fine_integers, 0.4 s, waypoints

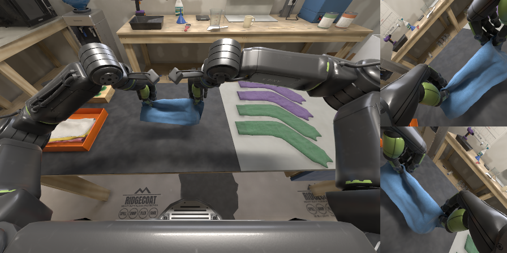R 465 -18 175, 1 1 -100, 94 33 1, 0, tips 16 44 122, 22 55 125, 4 54 124, -13 50 122, -27 52 110. L 468 150 168, 2 -1 -100, -98 21 -2, 0, tips 16 -41 123, 21 -55 126, 4 -52 125, -13 -47 122, -28 -50 109. Base. Head 0 52. Camera 98 1 495, 61 0 -79, 0 -100 0
46494,-1803,17498,-18198,-25583,-241,0,1551,4396,12189,2192,5512,12548,361,5421,12371,-1260,5024,12176,-2739,5249,10955,46836,14973,16791,-19642,24417,-240,0,1621,-4147,12287,2139,-5542,12554,375,-5197,12504,-1253,-4745,12195,-2751,-5017,10907,0,0,0,5,9086

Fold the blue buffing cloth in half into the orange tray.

43855,176,17805,-18086,-25661,-223,37,1719,5391,11790,2063,4589,12212,377,5268,12295,-1260,5082,12175,-2731,5246,10956,44056,17104,17041,-19692,24435,-162,0,1689,-5406,11790,2042,-4539,12157,477,-4948,12357,-1253,-4739,12195,-2790,-5069,10906,-2,-9,-1,20,9087
